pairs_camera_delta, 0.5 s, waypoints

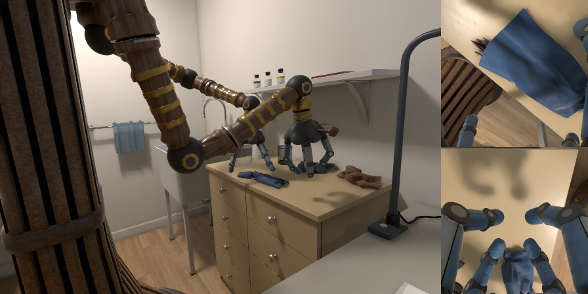R 312 77 785, 22 94 26, -95 14 30, 48, tips 0 -34 178, 34 0 179, 0 34 178, -34 0 179. L 141 89 1044, 1 99 15, 85 -8 51, 195, tips 0 110 179, 146 0 158, 0 -109 179, -144 0 159. Base. Camera 494, -7 -98 -18

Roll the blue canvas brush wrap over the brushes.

R: position x=-1 y=+0 z=+0 rotation rx=+0.1 ry=+0.1 rz=+0.0 grip=+1 thumb thumb_x=+0 thumb_y=+0 thumb_z=+0 index index_x=+0 index_y=+0 index_z=+0 middle middle_x=+0 middle_y=+1 middle_z=+1 ring ring_x=+0 ring_y=+0 ring_z=+0 | L: position x=-42 y=+19 z=-1 rotation rx=-0.2 ry=+1.2 rz=+1.0 thumb thumb_x=+0 thumb_y=+0 thumb_z=+0 index index_x=+0 index_y=+0 index_z=+0 middle middle_x=+0 middle_y=+0 middle_z=+0 ring ring_x=-2 ring_y=+0 ring_z=-1 | base forward=+0 left=+0 turn_left=+0.0
